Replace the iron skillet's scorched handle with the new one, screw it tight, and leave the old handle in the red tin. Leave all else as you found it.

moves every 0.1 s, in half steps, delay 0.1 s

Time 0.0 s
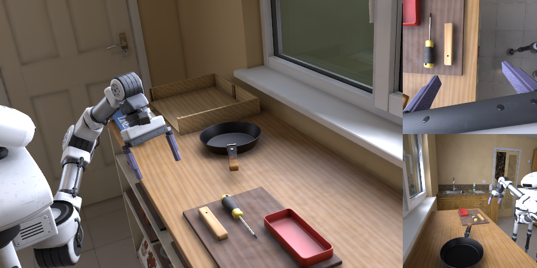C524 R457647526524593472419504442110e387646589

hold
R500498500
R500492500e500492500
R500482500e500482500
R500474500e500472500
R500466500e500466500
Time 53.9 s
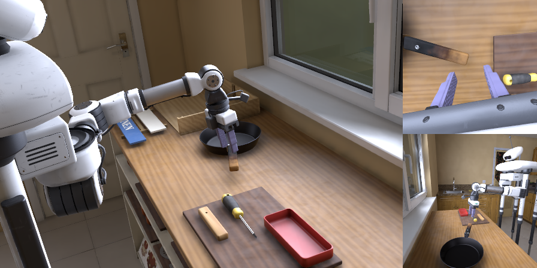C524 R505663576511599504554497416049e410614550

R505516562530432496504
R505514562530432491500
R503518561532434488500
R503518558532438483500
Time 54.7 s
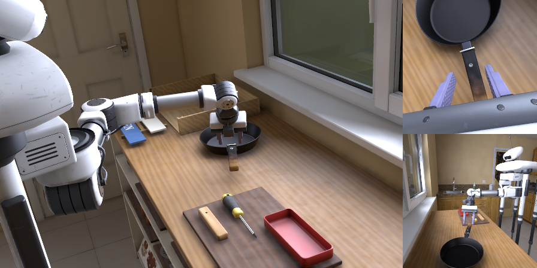C524 R507669601499586551600503496053e418614551

R500502504504496497500
hold
hold
hold
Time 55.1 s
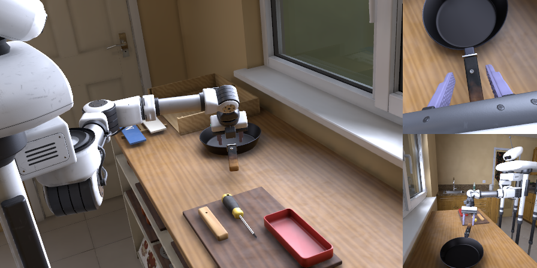C524 R507669603499583555600500503056e418615551

hold
R501512507499504502472
R501526514499506502464
R503528515
R501520512500504500463
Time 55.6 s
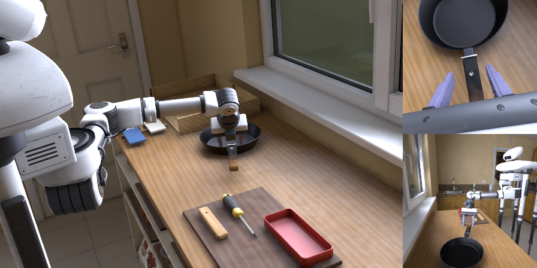C524 R507673605500584555600501500052e418616551

R501516507
R500516504
R501512503
hold
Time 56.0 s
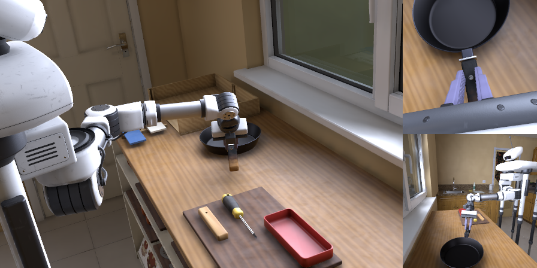C524 R507677606500584555600501498019e419619551

R500500500
R500500500498500499481
hold
R500500500500500500500
hold
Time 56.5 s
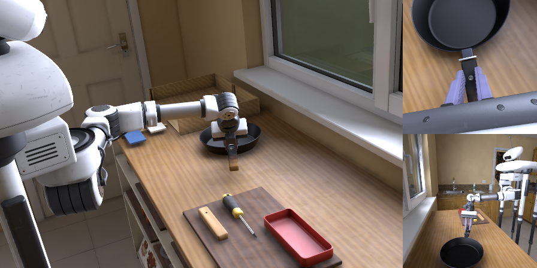C524 R507677606501584554600500499019e419619551

hold
hold
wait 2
R500496500
R500492500
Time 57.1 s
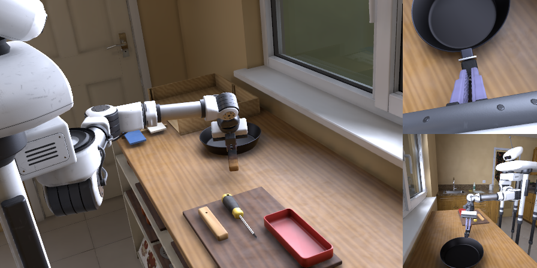C524 R507677606501584554600500498008e419619551

R499494497
R499498493
R500502491
R499502488500500500535
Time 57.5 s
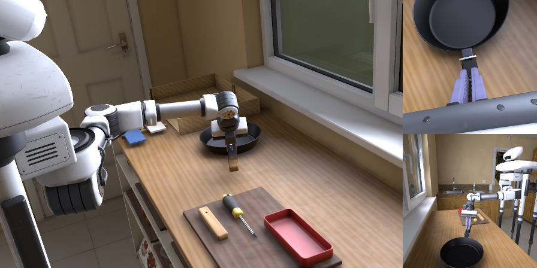C524 R507676605501584554600500498008e418618551

hold
hold
hold
hold
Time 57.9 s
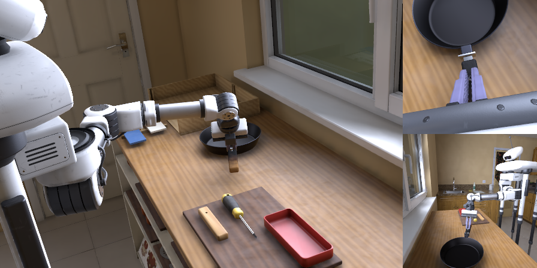C524 R507676604501584555600500498008e418618551

hold
hold
hold
R500502500
R500514500
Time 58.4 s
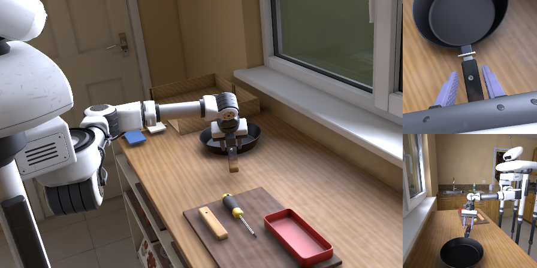C524 R507676604501584554600500498043e418618551

R499524502
R501524503
R502516501
hold
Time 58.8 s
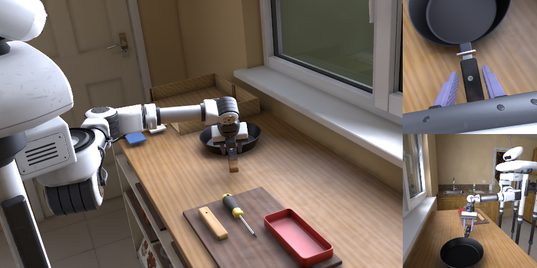C524 R507680604501584554600500498043e418620551

R500502500
R500500500500500500460
R500502500500500500460
R500500500500500500460
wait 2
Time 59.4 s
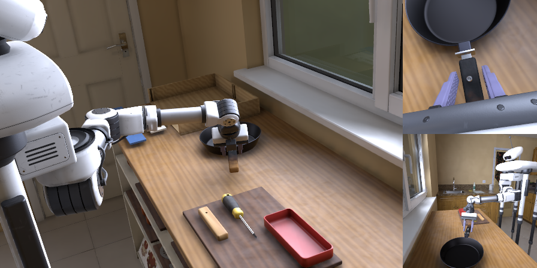C524 R507681604501584554600500498043e418621551

R500500500500500500469
hold
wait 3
R500500479
R499500461
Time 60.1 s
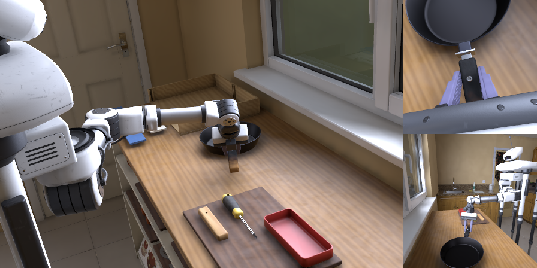C524 R507681604501584555600500498030e418621551

R498500453
R499500452
R502500451
R500500450
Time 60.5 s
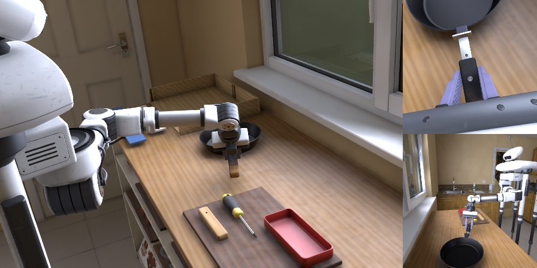C524 R507681595501584555600500498030e416621551

R502498442499498502500
R508494434499496502500
R518486425497494501500
R526478419497490501500
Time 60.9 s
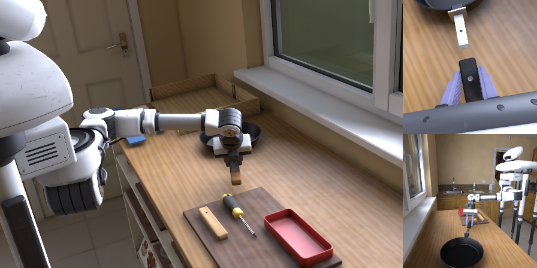C524 R507680584500584555600500499030e417620551

R533474411498488499500
R536472404500486500500
R536474401499486502500
R536478401499486502500e579432488
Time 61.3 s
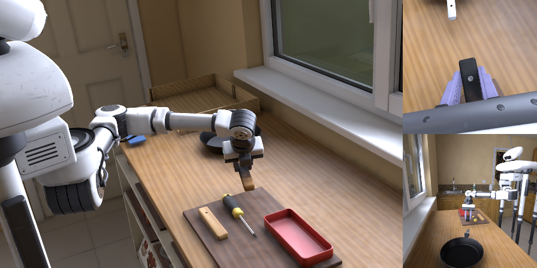C524 R514675563496584554600500508030e427619551

R536486399497486501500e586402480
R537488397497486501500e589412471
R537498397497486501500e591432463
R536504399500486500500e590464460
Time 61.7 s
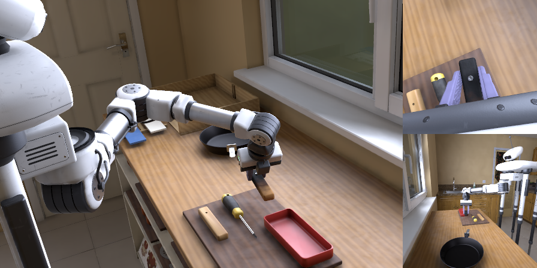C524 R522671541490584553598500519030e446604547

R535510398500486500500e586480458
R534514400499488502500e588486452
R534514407500488500500e579502454
R532514412500488500500e571502452
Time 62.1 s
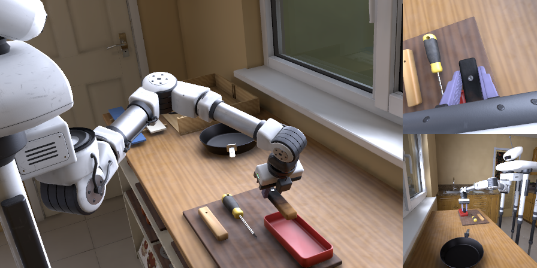C524 R528672521485584552596500528030e466597537

R524514431500490500500e556488455
R517508452500494500500e539490466
R509504475
hold
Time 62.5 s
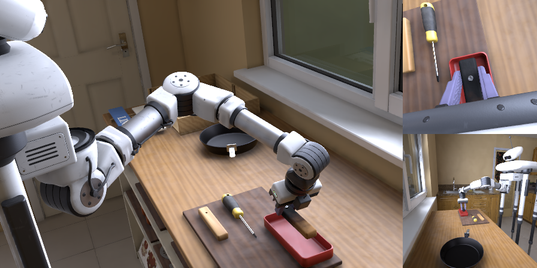C524 R535675503480584551593500536030e479597528

hold
hold
R497516505
R493534510
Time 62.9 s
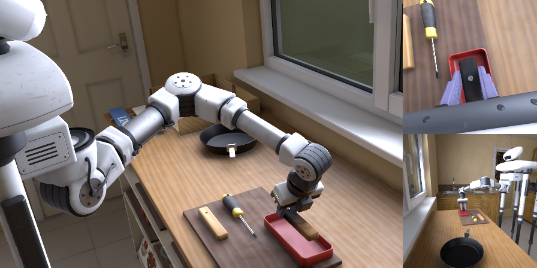C524 R535676503480584551593500536030e479597527

R493538508498500499500
R498534504498500499510
R499530502
R500528500
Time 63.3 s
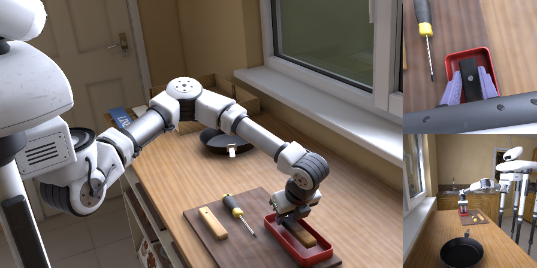C524 R534682504480584550593500536030e479601528

R500518500
hold
hold
hold
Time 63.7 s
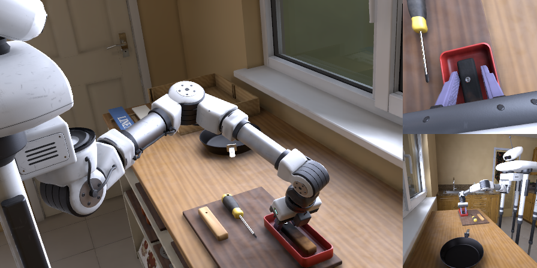C524 R534687504480584550593500536040e480603528

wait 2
R500478500
R498458499
R495452502
R489458503
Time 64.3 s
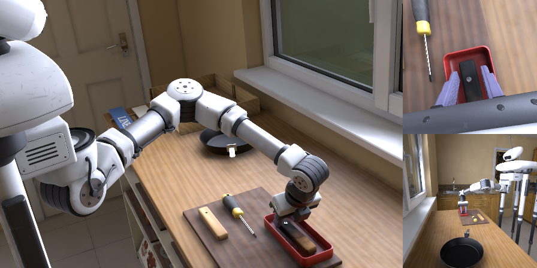C524 R534683504481584550593500536040e479600528

R476470510
R460480515
R442484523
R426486531502500501503
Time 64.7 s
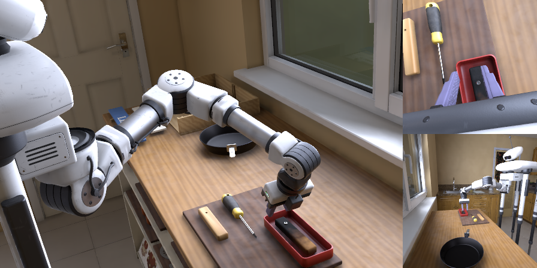C524 R530676506481584550593500536040e473595531

R413488535
R408492536500498500507
R405502537500498500500
R407510538500500500513
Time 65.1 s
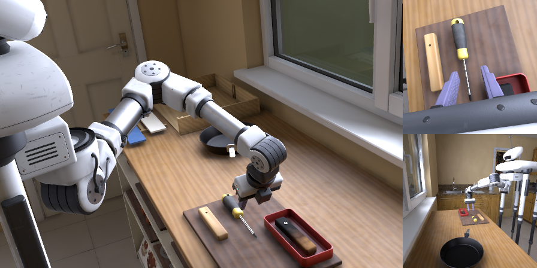C524 R511673513481584551593500536040e457589539

R410514535
R419516531
R438514526502498501500
R458510518e457516513
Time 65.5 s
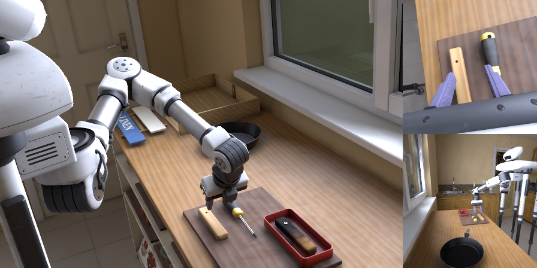C524 R491676521481584551593499536053e439586544

R477506508e474520511
R492502502499500502503e491510504
hold
R503500499500500500500
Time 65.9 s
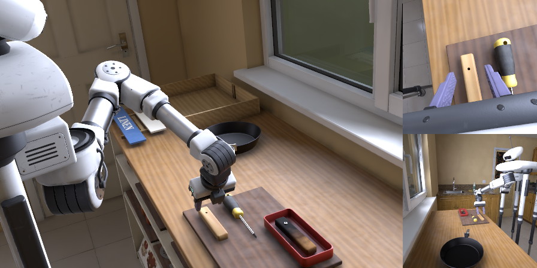C524 R485677524480584551593500536053e432589546

hold
R500500500
hold
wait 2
R494518511500500500491
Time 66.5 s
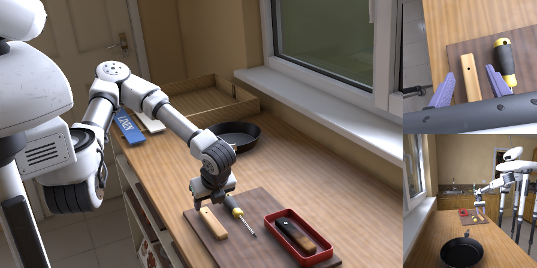C524 R485677523480584551593500536056e433589546

R488536518500502500487
R488540518
R491534513
R494530511
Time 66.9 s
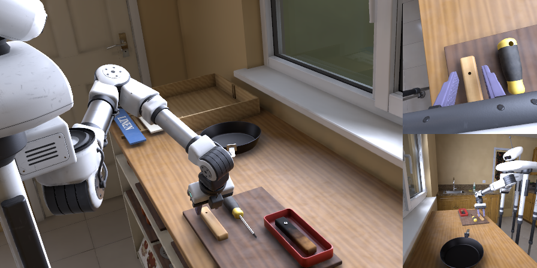C524 R483683526481584551594500535043e431592547

R496526507
R498516504
hold
hold
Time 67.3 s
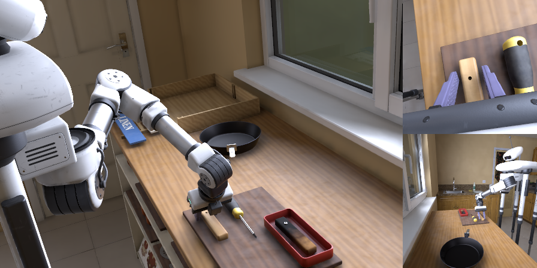C524 R482688528481584551594500535043e431595548

R500500500500500500460
R500500500500500500460
R500500500500500500460
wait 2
R500500500500500500470
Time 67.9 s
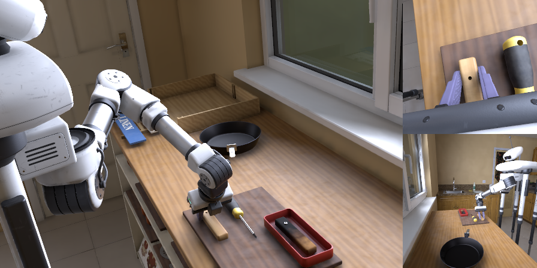C524 R482688528481584551594500535030e431595548

hold
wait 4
R500478500
R502454501
R502442505
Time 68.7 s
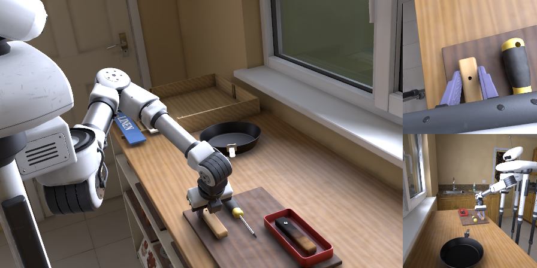C524 R483685528481584551594500535030e430594548

R505442512500502500500e473480495
R511452526500506500500e464504503
R517466544500508500500e467504502
R525482559500512500500
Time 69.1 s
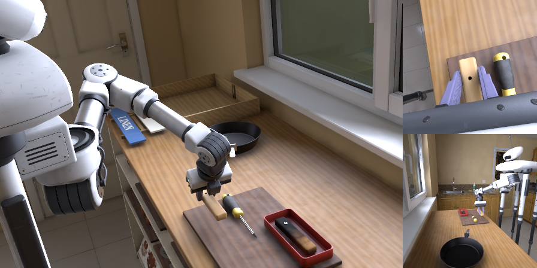C524 R484674532482584551595500533030e424589547

R530492571500514500500
R536496581500516500500
R540496590501518498500
R541498593499518497500
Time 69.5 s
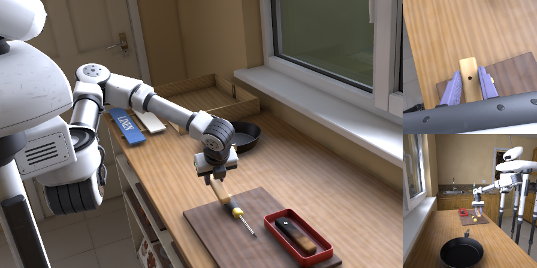C524 R492672548487584552597501522030e419589547

R541502593499518497500
R542512591501520498500
R541522588503520499500
R538528582503518499500
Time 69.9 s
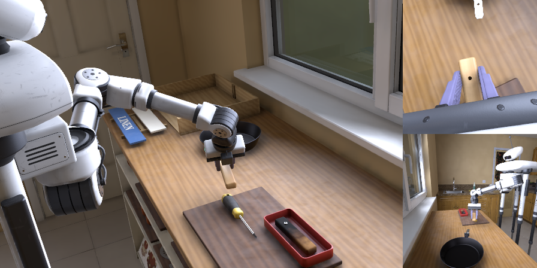C524 R499673566494585553599500510030e418592547

R533528570501514498500
R522524553501510498500
R513516539
R506512531
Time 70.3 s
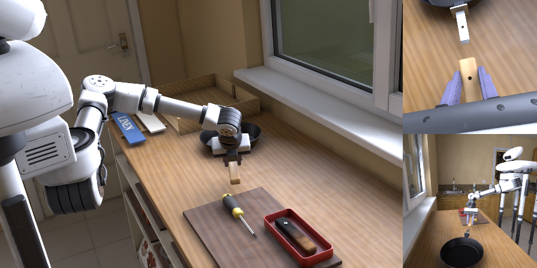C524 R506679583500584554600500500030e420597549

R504512527500502500500
R500508516
hold
hold
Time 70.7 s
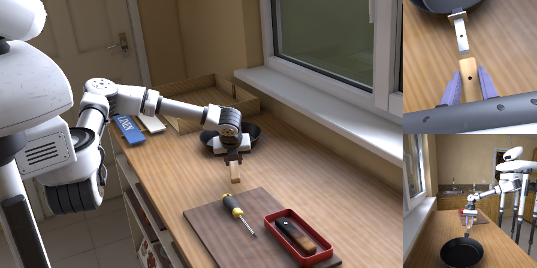C524 R507681587501584554600500499030e421600550

hold
R499498506500500500504
R498496512
R498498512
R500500509
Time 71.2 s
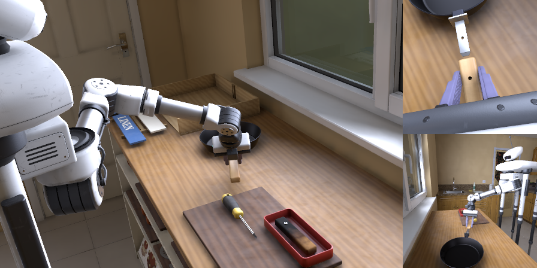C524 R507681588501584554600500498030e421600549

R501502507
R500504504
R501504503
R501500503
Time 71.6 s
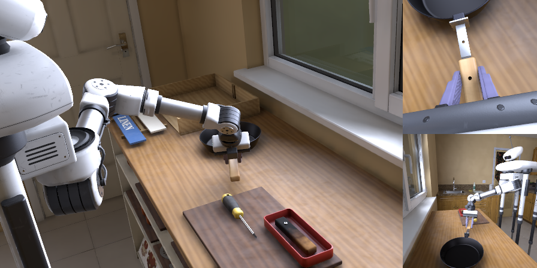C524 R507681590501584554600500499030e421600550

R501498507
R500498509
hold
hold
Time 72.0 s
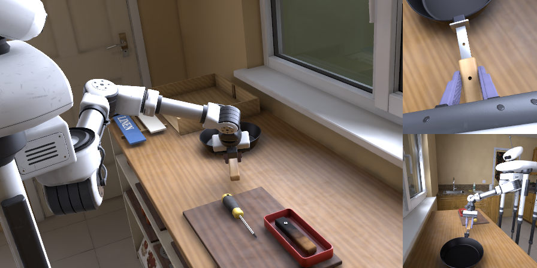C524 R507681591501584554600500498030e421601550

hold
R500498509
R500498521
R503500529
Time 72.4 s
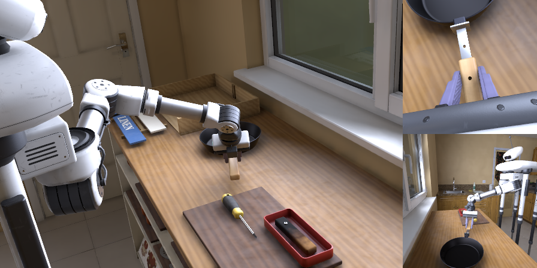C524 R507681592501584554600500499030e421601550

R502500533
R501498537
R501498539501500498500
R502498535
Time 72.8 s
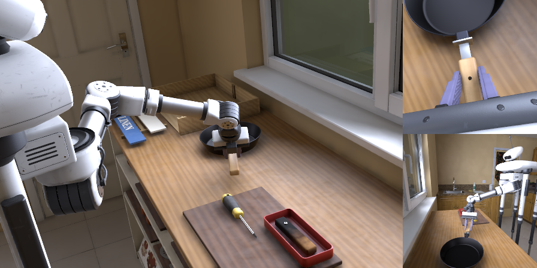C524 R507681601501584554600500499030e422602550

R501498528
R500498521
R500498513
R501498507
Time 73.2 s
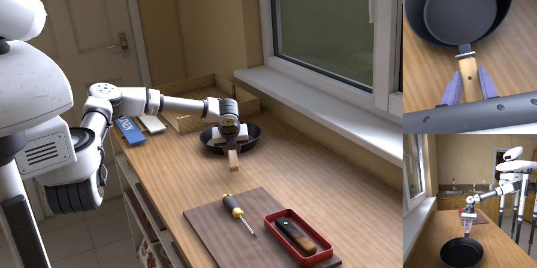C524 R507681606501584554600500499030e423604550

R500500504500500500514
hold
hold
hold
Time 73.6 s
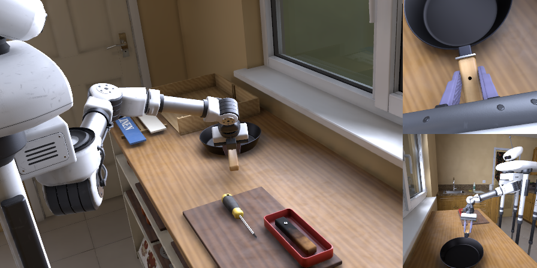C524 R507681607501584554600500499030e423604550

hold
R500500500
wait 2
R500480491
R502460480
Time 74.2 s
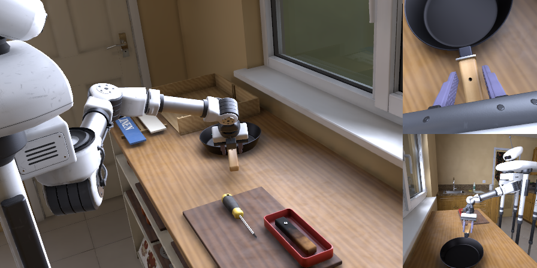C524 R507681607501584554600500499044e423604550

R505454466498498499500
R510460453495498497500
R517474439490496497500
R520484429488494498500
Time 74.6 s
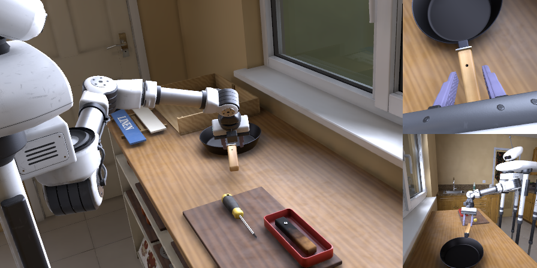C524 R509672598502585552600498500044e421598549

R524486413486492497500
R528486402484490496500e519480494
R530486398484490496500e523482495
R530486398483490498500e524492497
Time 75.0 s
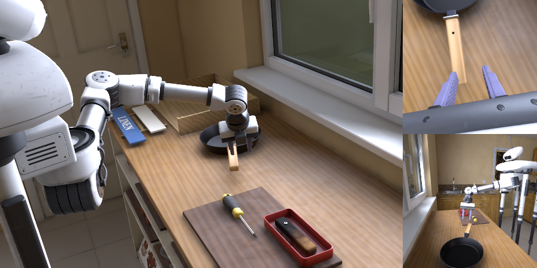C524 R514668579501590543600495507044e424595548

R530490398483492498500
R528496397483490498500
R528500397481490497500
R528502397481490497500
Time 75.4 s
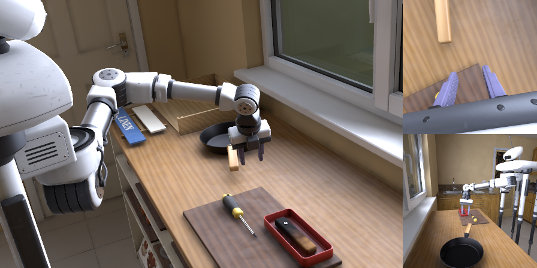C524 R520667556500595532599495515044e430594548

R528504397483490498500
R528508397483490498500
R528512397483490498500
R528516397482490499500
